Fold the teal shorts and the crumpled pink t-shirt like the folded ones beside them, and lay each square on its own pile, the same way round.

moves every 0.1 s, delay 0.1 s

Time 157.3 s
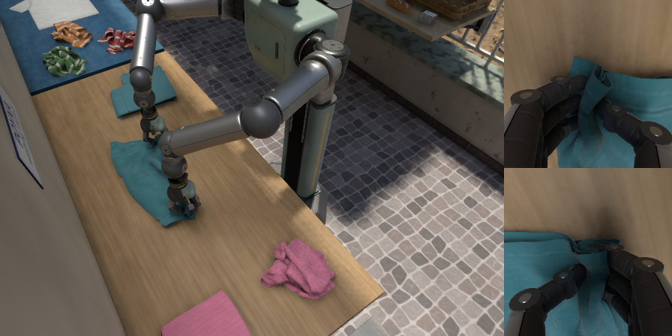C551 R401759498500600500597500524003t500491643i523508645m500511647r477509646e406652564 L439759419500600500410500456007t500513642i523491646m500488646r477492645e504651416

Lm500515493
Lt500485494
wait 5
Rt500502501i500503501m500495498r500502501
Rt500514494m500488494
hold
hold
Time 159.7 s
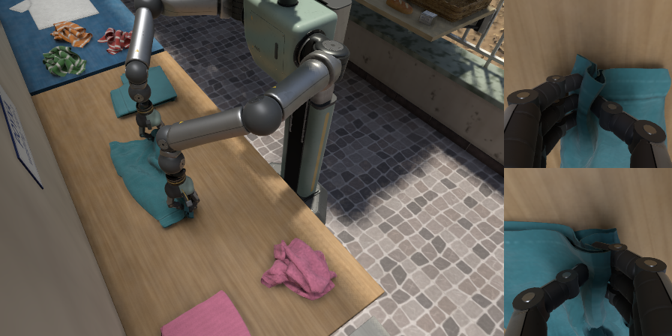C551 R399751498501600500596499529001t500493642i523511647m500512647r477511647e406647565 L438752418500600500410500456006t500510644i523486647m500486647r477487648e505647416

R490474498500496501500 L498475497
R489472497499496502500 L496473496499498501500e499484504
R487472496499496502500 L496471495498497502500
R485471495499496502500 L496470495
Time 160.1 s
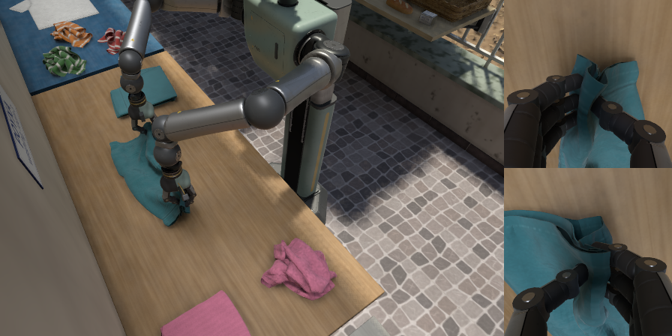C551 R394740496499600499594501534001t500493642i523511647m500512646r477512647e406641566 L437741416499600499411499454006t500510644i523486647m500486647r477487648e507641416

R483470494499496502500 L495469494499497502500
R483471494499496502500 L494469493499497502500
R482470494499495502500 L494469493499497502500
R482470494499495503500 L494469493499497502500
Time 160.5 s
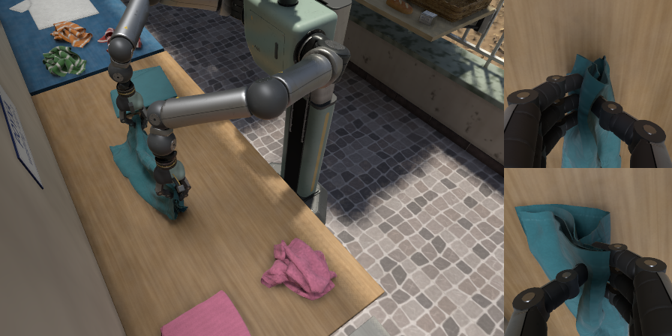C551 R386727493496600497591504540001t500493643i523511647m500512646r477512647e408635564 L434728413496600498413495451006t500510644i523486647m500486647r477487648e508634417

R482470493498496503500e508483489 L494469494498497502500
R483469493498496503500e510478488 L494468494498498502500
R484469493498496504500e510480489 L494469494498498503500
R485470494498496504500e509485490 L494470495498498503500e499482510
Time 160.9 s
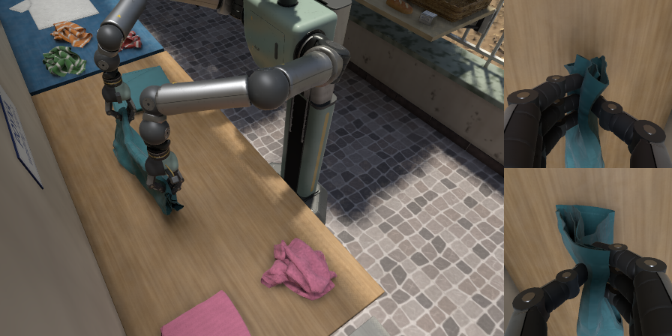C551 R378714490493600495588509546001t500493643i523512647m500512646r477512647e411626561 L431714410493600495415492448006t500510644i523486647m500486647r477487648e508628419

R486472494498497504500 L495472495498499503500e499481511
R487473495498497505500 L495472495498499503500e499485509
R488474495498497504500 L495474496498499503500
R488476495498497504500 L495476496498499503500
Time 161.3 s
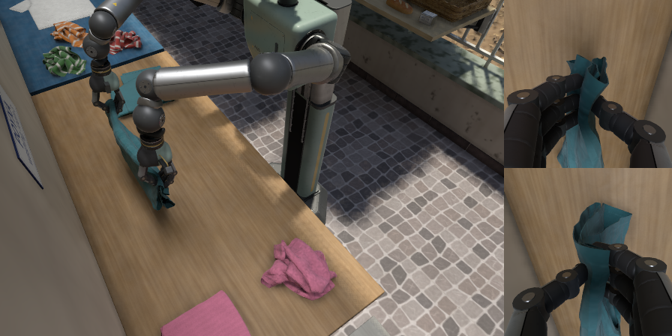C551 R371701486486599491585516551001t500493643i523512647m500512646r477512647e415619559 L427701407488599492417486446006t500510644i523486647m500486647r477487648e509619423

R489478495498498504500 L496477496498499503500
R491480496498498503500 L497479497499499502500
R492481496498498503500 L497481497499499502500
R493484497499498503500 L497484498499499502500
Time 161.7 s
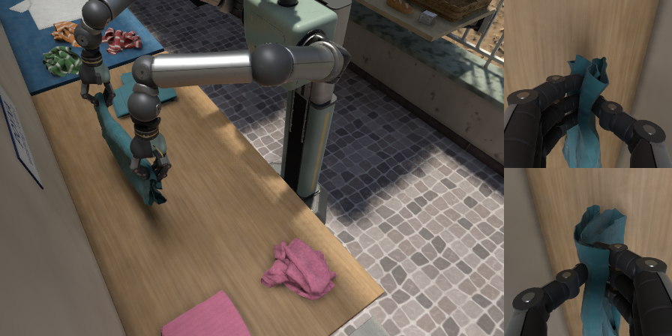C551 R366691484482598487582522553001t500493643i523512647m500512646r477512647e417616557 L425691405485598490418482445006t500510644i523486647m500486647r477487648e510615425

R494487498 L498486498499500502500
R497491499 L500491499499500501500
R500496501499500501500
R501499502
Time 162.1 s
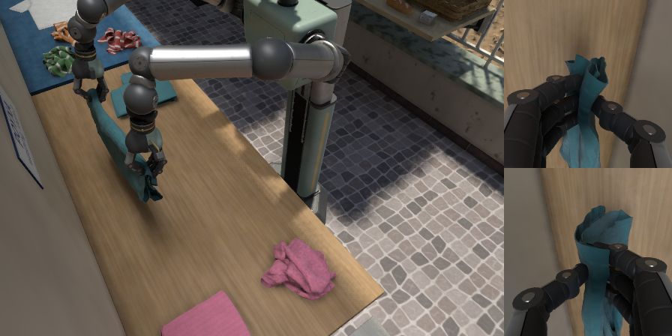C551 R363687482481597487581523554001t500493643i523512647m500512646r477512647e419615555 L424687404483598488419479445006t500510644i523486647m500486647r477487648e510614426

hold
hold
hold
hold
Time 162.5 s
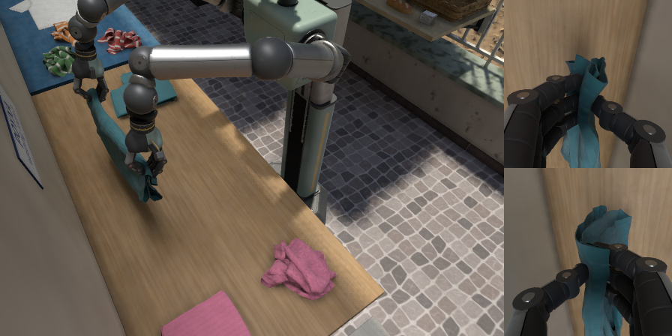C551 R363687482480597486580524554001t500493643i523512647m500512646r477512647e418615556 L423687404483598488419479445006t500510644i523486647m500486647r477487648e510614426

hold
hold
hold
hold
